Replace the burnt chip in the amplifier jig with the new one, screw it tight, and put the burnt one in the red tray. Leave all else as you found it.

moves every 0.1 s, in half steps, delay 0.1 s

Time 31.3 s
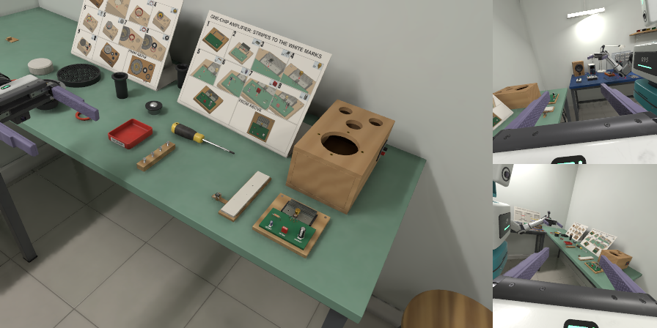C540 R534607278459507591590489541128e514657196 L430613394586507450450500413128e339648373

hold
R500494500 L500494500
R500480500e500482500 L500480500e500482500
R500464500e500464500 L500464500e500464500
R500454500e503454499 L500452500e500454500
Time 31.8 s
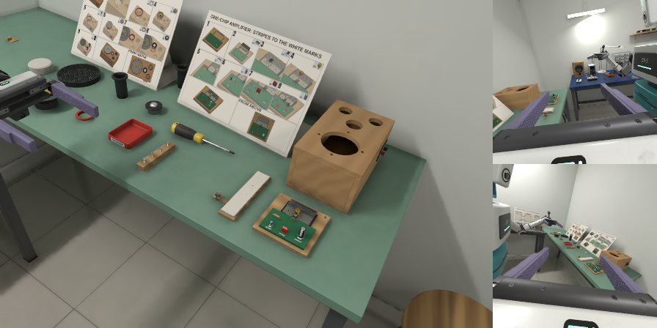C540 R534602278459507591590489541128e515653196 L430608394586507450450500413128e339644374

R500452500e503454499 L500452500e501456503
R500454500e503456499 L500456500e502458501
R500460500e500460500 L500462500e500460500
R500474500e494468501 L500474500e498466496
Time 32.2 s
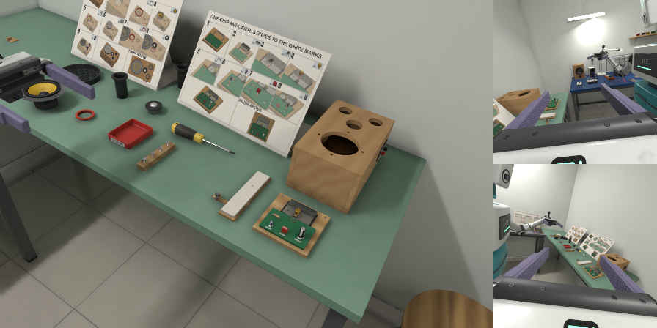C540 R534593278459507591590489541128e515645196 L430599394586507450450500413128e339637374

L500490500
R500500500
hold
hold
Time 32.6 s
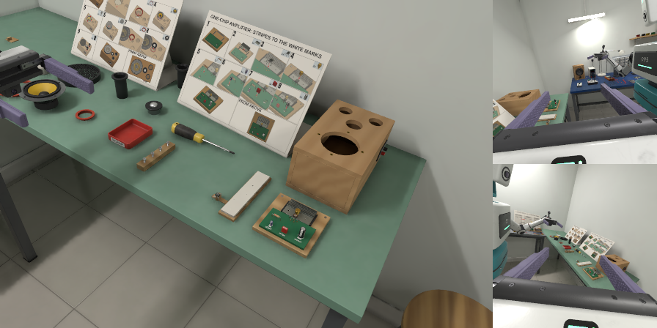C540 R534591278459507591590489541128e514641196 L430597394586507450450500413128e339633373

hold
B502500500
B510500501
B523500502
B537500503
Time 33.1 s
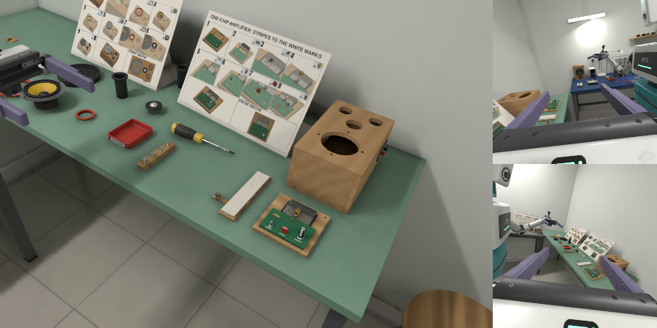C540 R534591279459507591590489541128e515641198 L431597395586507450450500413128e340633375

B548500504
B555500504
B559500504
B559500504
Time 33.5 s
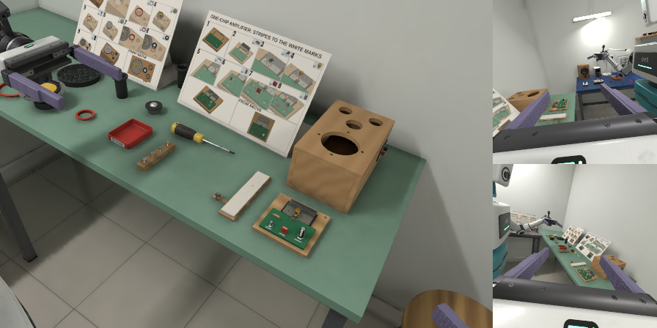C540 R546591296458507591590489542128e528641214 L442597411587507451451500413128e351633389

B556501505
B548501504
B537500503
B524500502
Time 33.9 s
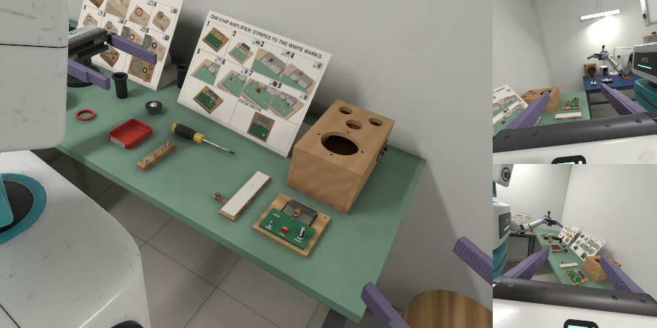C540 R561591318457507590589490544128e544641235 L455597431588507452452500412128e364633408

B510500501
hold
hold
hold
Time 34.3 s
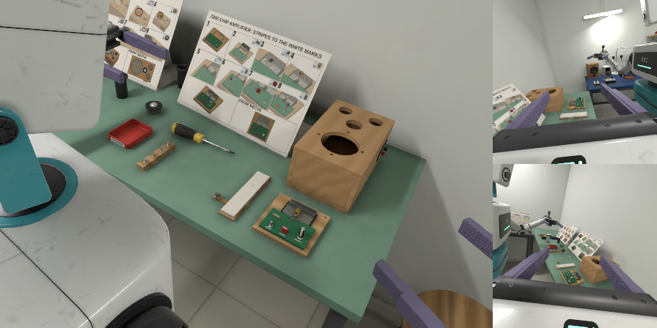C540 R565591323457507590589489544128e548641240 L458597435588507452452500412128e368633412

hold
hold
hold
E506507
E525529
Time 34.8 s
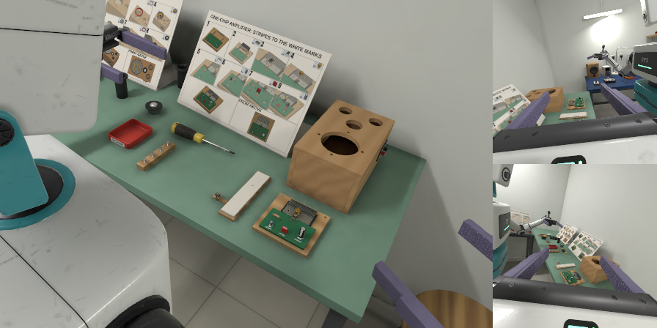C540 R565591323457507590589489544128e548641240 L458597435588507453452500412128e367633412

E553561
E578591
E592607
E589603
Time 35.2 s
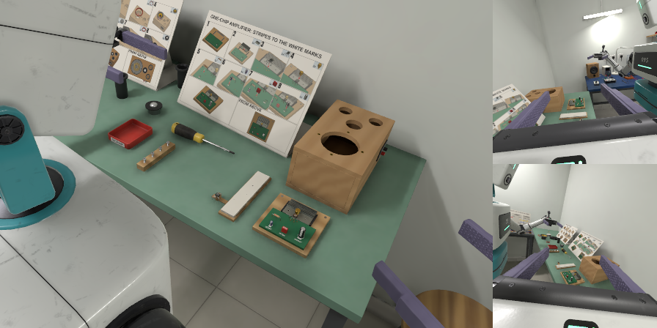C540 R565591323457507590589489544128e548641240 L458597436588507453452500412128e367633412

E569580
hold
hold
hold
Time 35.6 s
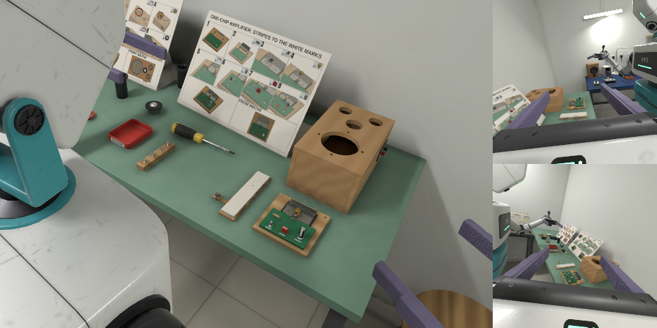C540 R565591323457507590589489544128e548641240 L458597436588507453452500412128e367633412

hold
hold
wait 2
R496514520496498495496
R490528540491496491489
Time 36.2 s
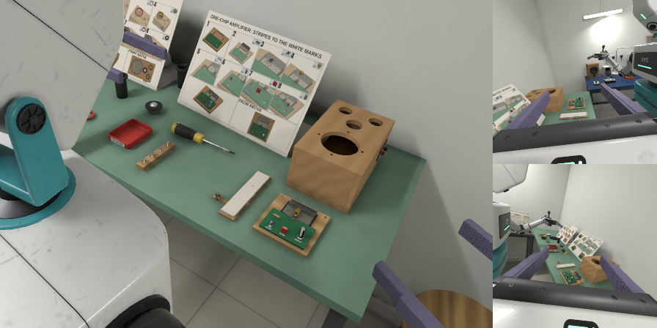C540 R565591323457507590589489544128e548641240 L458597436588507453452500412128e367633412

R483542563486494484500
R481554577483492482481
R480560585482490480500
R479560587481492478490
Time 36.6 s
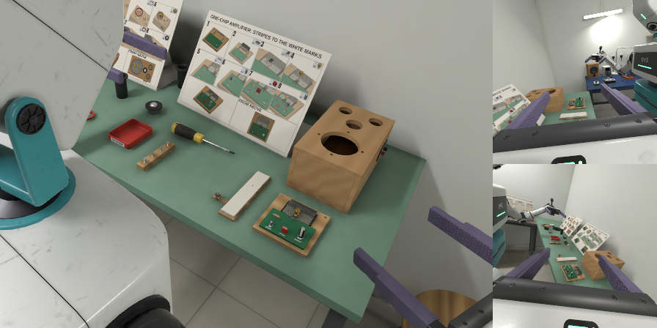C540 R561601338453522585585484551109e554635241 L458597436588507453452500412128e367633412

R480558585481492478500
R483556581482492480492e543436517
R486554577483494482500e542448533
R486552573483494483500e536482558
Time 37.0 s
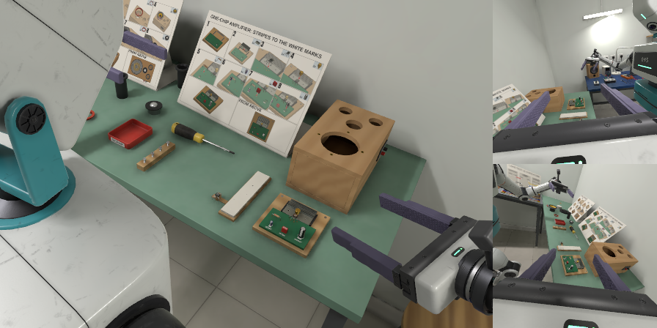C540 R557613354452540578579480558094e561624243 L458597436588507453452500412128e367633412

R487552575483494483493e531512585
R486556582482494480500
R484558587481492478492
R482558588481492478500
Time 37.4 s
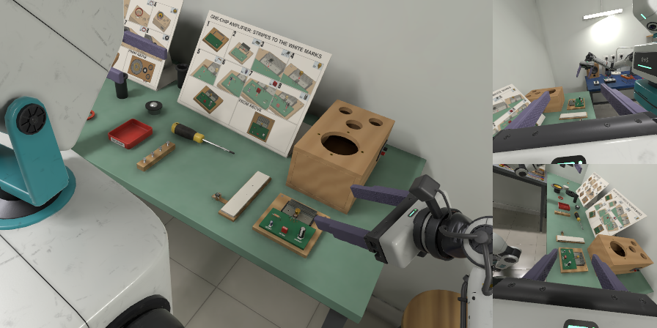C540 R554626373455558568571477567079e569625267 L458597436588507453452500412128e367633412

R482558584480492476493
R484558574476494476500
R487552561473496475491
R491544546471496476500
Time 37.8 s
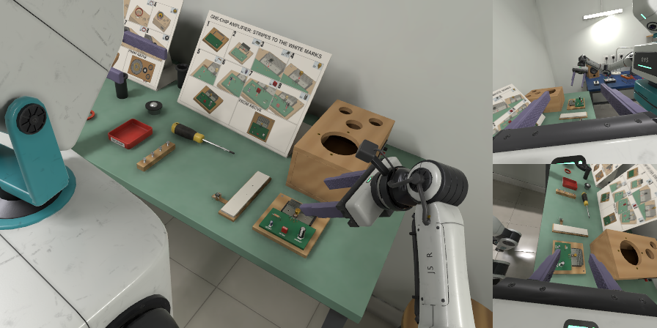C540 R550639390462576553563479575063e570624291 L458597436588507453452500412128e367633412

R494538534472498478493
R494534525472500478500
R495532518469500477493
R497528512469500477500
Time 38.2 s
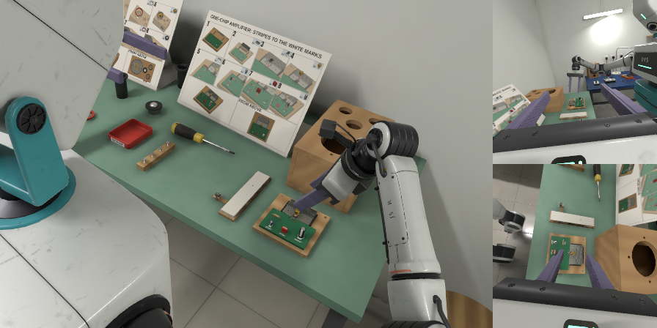C540 R548648397476591534558486580048e567618308 L458597436588507453452500412128e367633412

R498526510469500477493
R498524510469500477500e472466566
R498524510470500479494e473456559
R499522507474500481500e475454549
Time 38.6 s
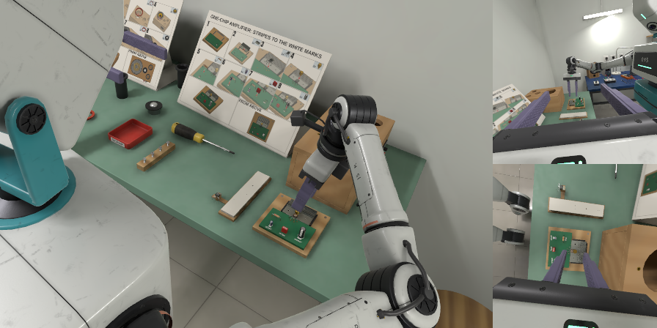C540 R548653399490599514556494582042e562612320 L458597436588507453452500412128e367633412

R500514504482500486500e479466536
hold
R500500500499500498500
hold
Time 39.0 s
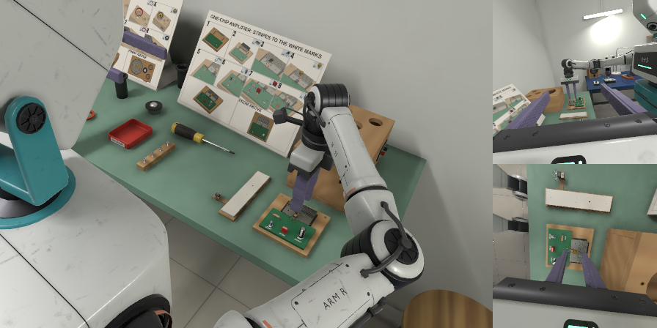C540 R548656400500600500556500583036e558605328 L458597436588507453452500412128e367632412

hold
hold
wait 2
R500500500500526500500e504484498
R500500500500554500500
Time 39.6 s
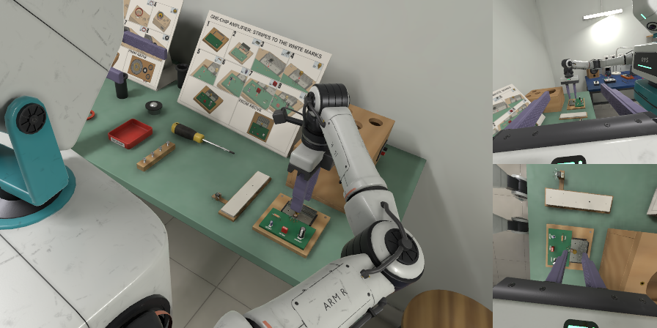C540 R548656400500600500562500578036e558604327 L458597436588507453452500412128e367632412

R500500500500576500500
R500502500500592500500
R500500500500600500500
R500500500500596500500
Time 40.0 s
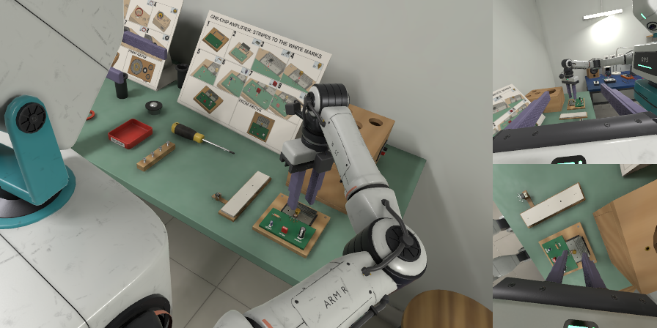C540 R548656400500600500594500533036e558604327 L458597436588507453452500412128e367632412

R500500500500576500500
R498504501500552500493
R498518501500540500500
R498532501500538500486
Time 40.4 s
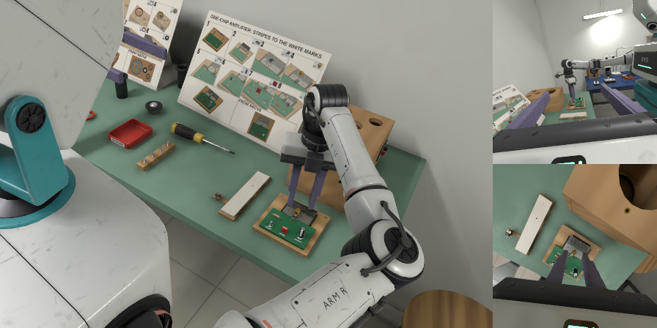C540 R548657400500600500598500482036e558605328 L458597436588507453452500412128e367632412

R498532501500538500500
R498526501500536500500
R498514501502522499500
hold
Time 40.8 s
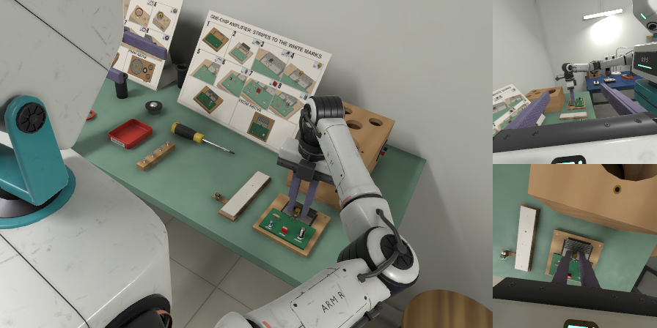C540 R547663400500600500589500455022e558609327 L458597436588507453452500412128e367632412

hold
R500500500500498500478
hold
hold
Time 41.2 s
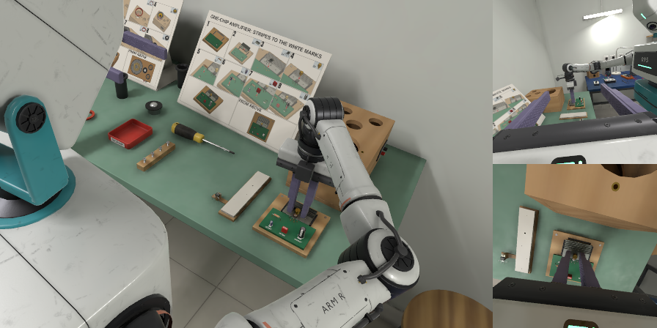C540 R547663400500600500590500456022e558609327 L458597436588507453452500412128e367632412

hold
hold
hold
hold
hold
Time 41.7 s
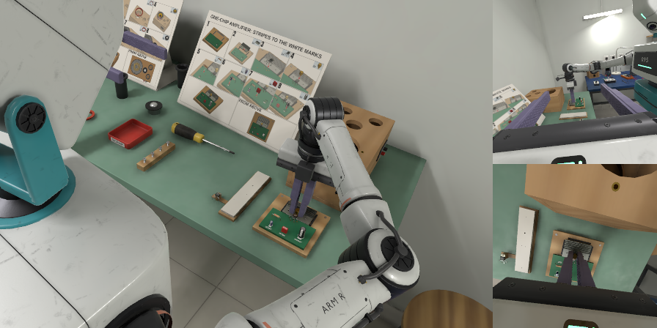C540 R547663400500600500590500456010e558609327 L458597436588507453452500412128e367632412

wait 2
R500500500500474500500
R500500500500444500500
R500500500500420500500
R500500500500404500500
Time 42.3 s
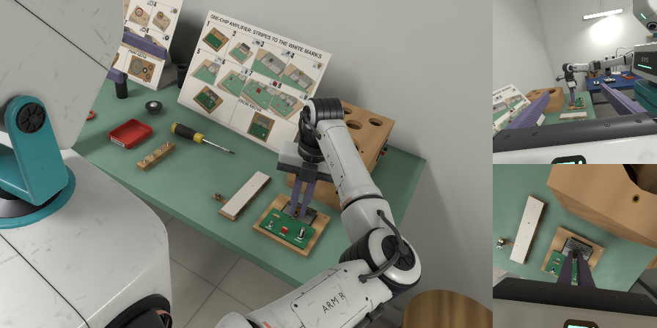C540 R547663400500600500598500482011e558609327 L458597436588507453452500412128e367632412

R500500500498396501500
R500500500500396500500
R500500500500396500500
R500500500500394500500
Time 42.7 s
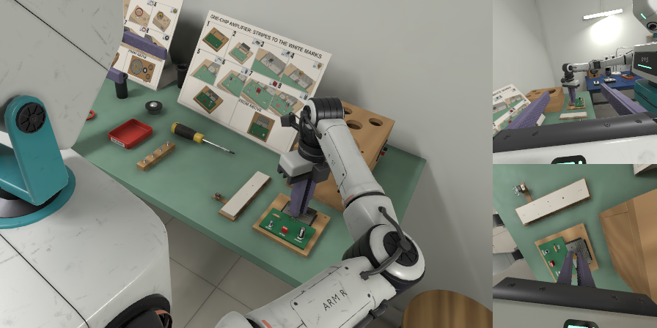C540 R547663400500600500583500556011e559607327 L458597436588507453452500412128e367632412

R500500500500394500500
R500500500500396500500
R500500500500396500500
R500500500500394500500
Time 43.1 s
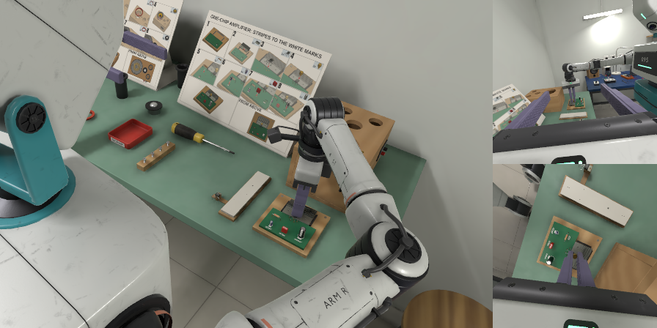C540 R547663400500600500518500598011e559605326 L458597436588507453452500412128e367632412

R500500500500394500500
R500500500500396500500
R500500500500396500500
R500500500500394500500
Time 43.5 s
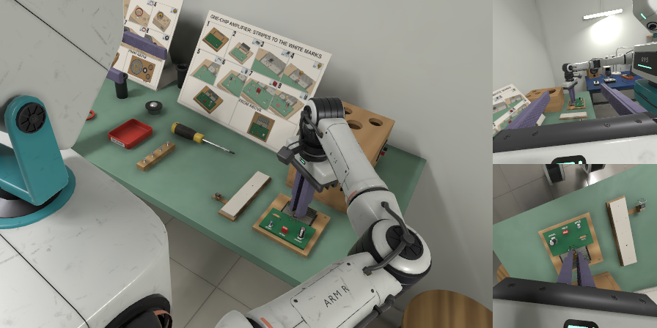C540 R547663400500600500434500575011e559603326 L458597436588507453452500412128e367632412

R500500500500394500500
R500500500500400500500
R500500500500422500500
R500500500500448500515
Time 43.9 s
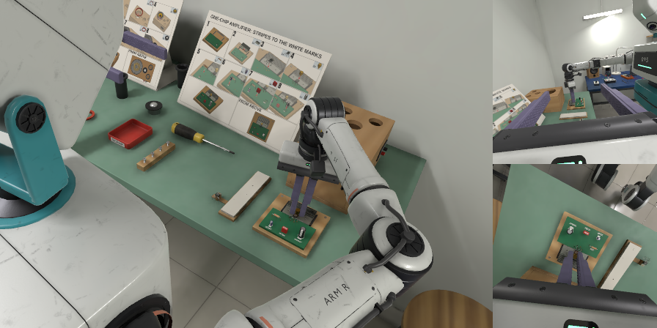C540 R547663400500600500401500514011e559602326 L458597436588507453452500412128e367632412

R500500500500474500509
hold
hold
hold
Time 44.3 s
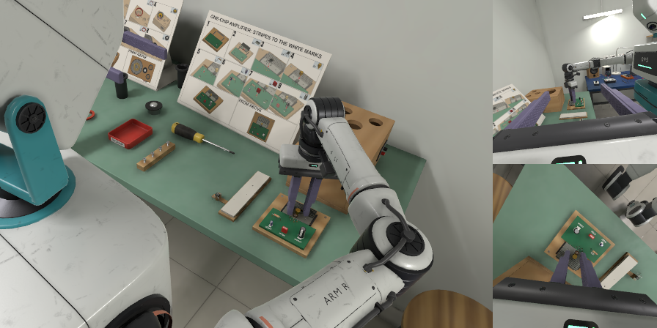C540 R547663400500600500400500502026e559602326 L458597436588507453452500412128e367632412

hold
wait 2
R500500500500526500500
R500500500500558500500
R500500500500584500500
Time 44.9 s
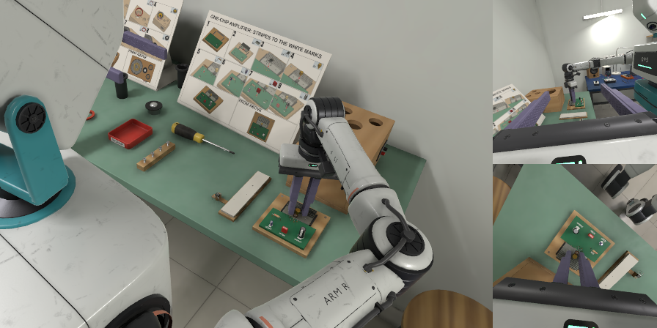C540 R547663400500600500401500510020e559602326 L458597436588507453452500412128e367632412

R500500500500600500500e498514501
R500500500500608500500
R500502500500610500500
R500500500500610500500
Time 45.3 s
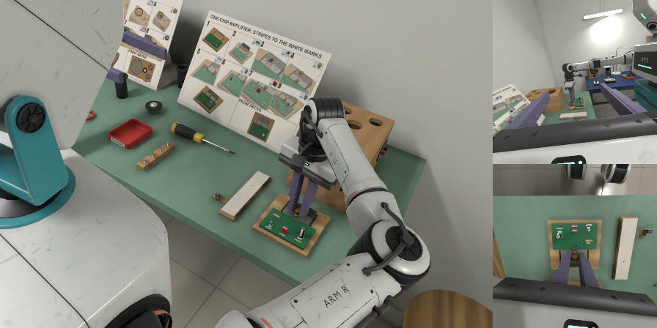C540 R547663400500600500431500573020e559604326 L458597436588507453452500412128e367632412

R500500500500608500500
R500500500500608500500
R500500500500610500500
R500500500500610500500
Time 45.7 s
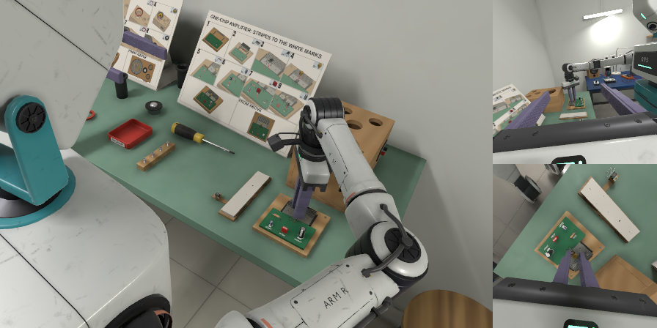C540 R547663400500600500507500600020e559605326 L458597436588507453452500412128e367632412

R500500500500610500500
R500500500500610500500
R500500500500610500500
R500500500500610500500
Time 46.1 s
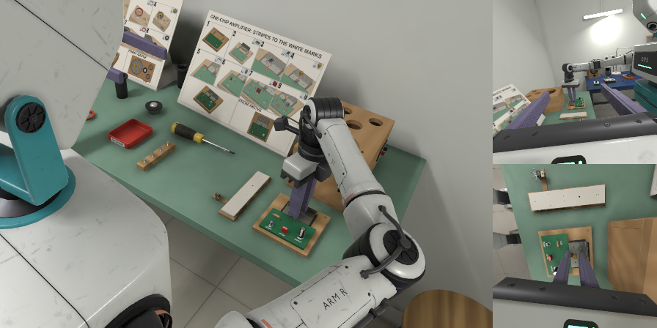C540 R547663400500600500585500553020e558607327 L458597436588507453452500412128e367632412

R500500500500608500500
R500500500500608500500
R500500500500610500500
R500500500500610500500
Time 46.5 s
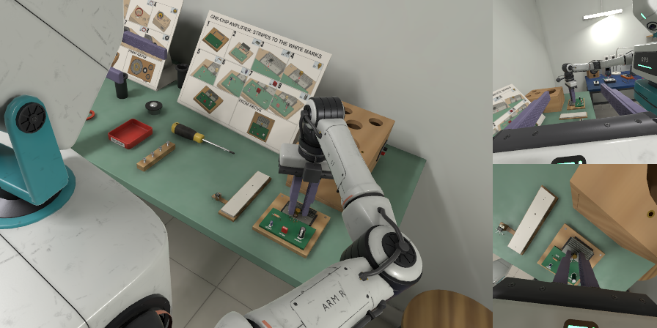C540 R547663400500600500597500474020e558608327 L458597436588507453452500412128e367632412

R500500500500610500500
R498500501500610500500
R498500501500608500500e495516503
R500500500499608498500
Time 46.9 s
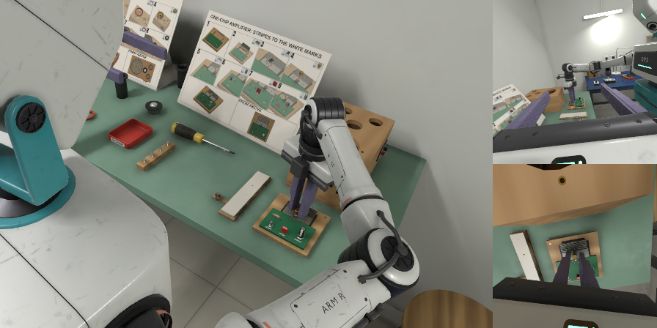C540 R547663400499600500546500411020e557610327 L458597436588507453452500412128e367632412

R500500500499610498500e498502501
R500500500500610500500
R502500499500610500500e502498499
R500500500500610500500
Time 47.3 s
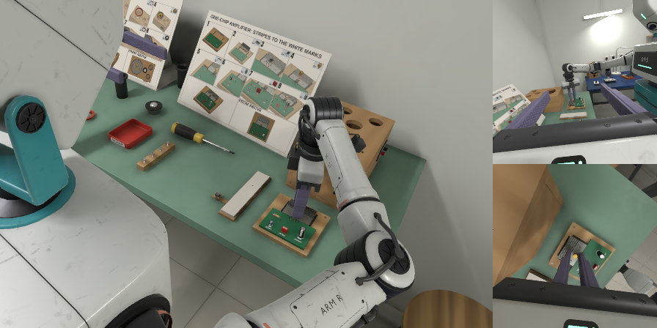C540 R547663400500600500475500403020e557611327 L458597436588507453452500412128e367632412

R500500500500604500500
R500500500500582500500
R500500500500554500500
R500500500500528500500
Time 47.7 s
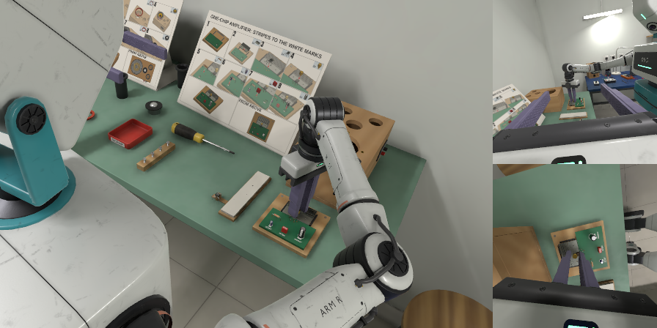C540 R547663400500600500416500446020e557612328 L458597436588507453452500412128e368633412

hold
hold
R500500500500498500480
hold
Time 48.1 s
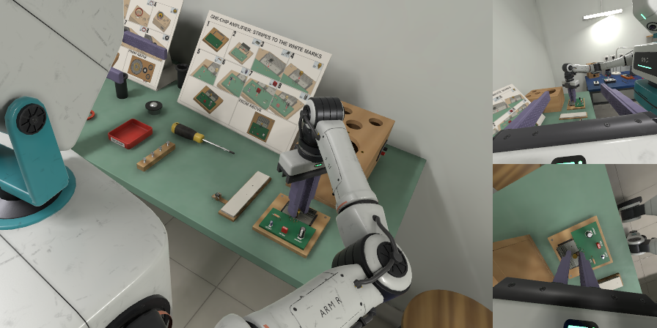C540 R547663400500600500410500456020e557612328 L458597436588507453452500412128e367633412

hold
hold
hold
hold
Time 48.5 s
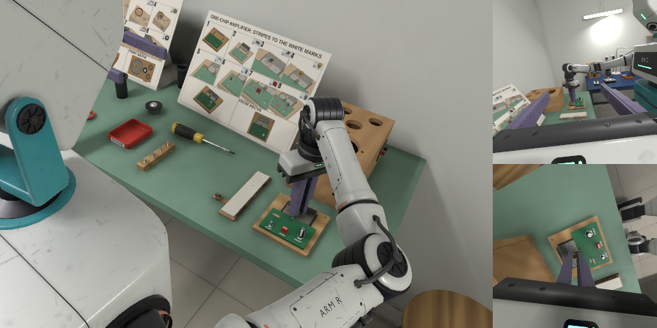C540 R547663400500600500410500456011e557612328 L458597436588507453452500412128e367633412

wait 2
R500500500500474500500
R500500500500442500500
R500500500500416500500
R500500500500400500500
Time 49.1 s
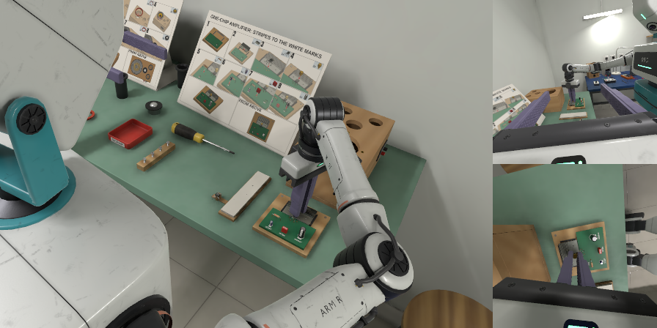C540 R547663400500600500427500432011e557612327 L458597436588507453452500412128e367633412

R500500500500394500500
R500500500500392500500
R500500500500390500500
R500500500500390500500
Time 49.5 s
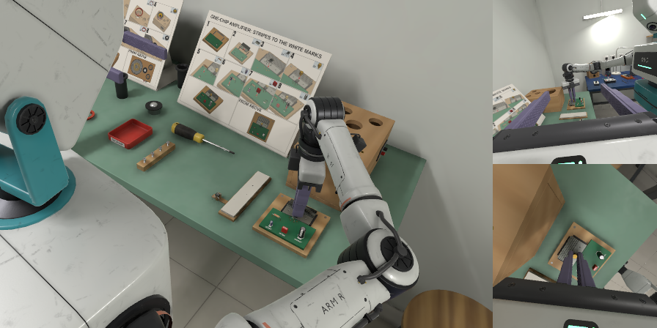C540 R547663400500600500509500400011e558609327 L458597436588507453452500412128e367633412

R500500500500390500500
R500500500500390500500
R500500500500392500500
R500500500500392500500
